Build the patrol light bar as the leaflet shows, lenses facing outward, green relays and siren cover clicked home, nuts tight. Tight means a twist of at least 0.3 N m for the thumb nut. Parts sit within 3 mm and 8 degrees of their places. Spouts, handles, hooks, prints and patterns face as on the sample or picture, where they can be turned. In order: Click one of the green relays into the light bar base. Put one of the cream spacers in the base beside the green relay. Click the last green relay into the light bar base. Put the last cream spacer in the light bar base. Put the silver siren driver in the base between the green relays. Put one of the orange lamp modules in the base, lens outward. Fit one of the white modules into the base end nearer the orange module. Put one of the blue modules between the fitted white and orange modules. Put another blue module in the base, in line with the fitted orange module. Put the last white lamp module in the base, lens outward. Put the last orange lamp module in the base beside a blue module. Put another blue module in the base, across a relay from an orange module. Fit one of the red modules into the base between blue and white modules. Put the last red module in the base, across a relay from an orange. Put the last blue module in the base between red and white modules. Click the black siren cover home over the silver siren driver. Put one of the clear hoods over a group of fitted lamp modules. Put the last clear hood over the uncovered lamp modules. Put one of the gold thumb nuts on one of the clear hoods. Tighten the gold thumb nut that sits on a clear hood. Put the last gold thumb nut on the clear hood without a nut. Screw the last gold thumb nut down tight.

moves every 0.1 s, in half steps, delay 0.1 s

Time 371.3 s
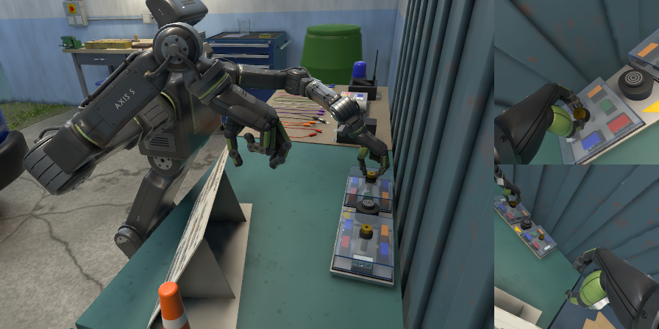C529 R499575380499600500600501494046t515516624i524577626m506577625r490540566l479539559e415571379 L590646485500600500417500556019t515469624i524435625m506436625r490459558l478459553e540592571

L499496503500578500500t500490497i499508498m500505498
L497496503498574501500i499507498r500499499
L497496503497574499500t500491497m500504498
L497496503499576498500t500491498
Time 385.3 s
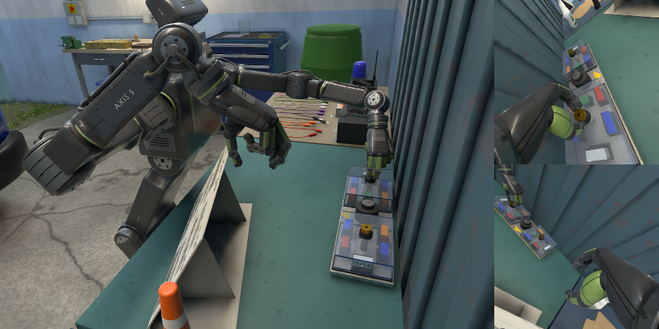C529 R499575380499600500600501494046t515516624i524577626m506577625r490540566l479539559e414571379 L590646485501600501499499600032t515477625i524430625m506430625r490458557l478459552e541593563

L496498501498424501500r500500505e499478553
L496498501499426503500r500500504
L496498501499430503500r500500502l500500502
L498498501498430501500r500500502e501486504
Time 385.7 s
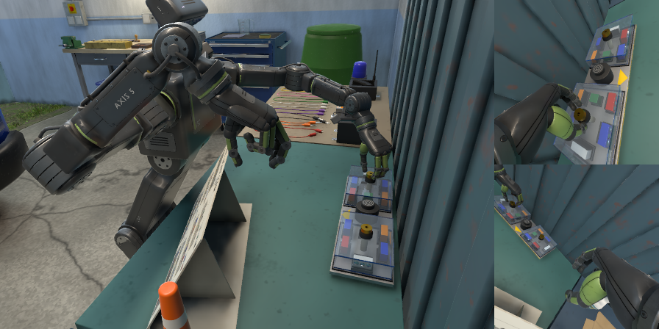C529 R499575380499600500600501494046t515516624i524577626m506577625r490540566l479539559e414570379 L590646485500600500447500585033t515477625i524429625m506430625r490459563l479461556e541588572

L499498503500428500500r500500502l500500502
L499498503500426500500r500500502
L500498500498416501500l500500502
L500498500499404503500r500501501
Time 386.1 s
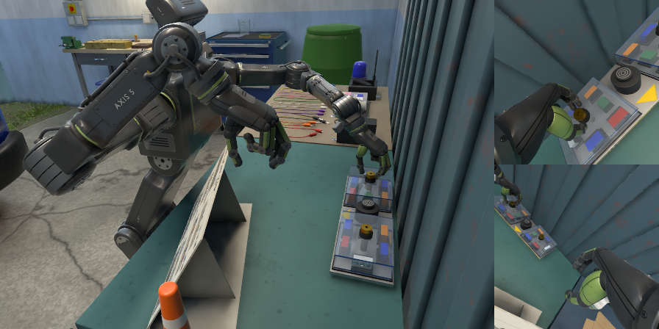C529 R499575380499600500600501494046t515516624i524577626m506577625r490540566l479539559e415571379 L590646485500600500409501542033t515477625i524429625m506430625r490459565l478461558e541587568

L498498501501396502500r500501501e503498419
L499500503501394502500l501500501
L501498502500396500500
L499500503501396502500
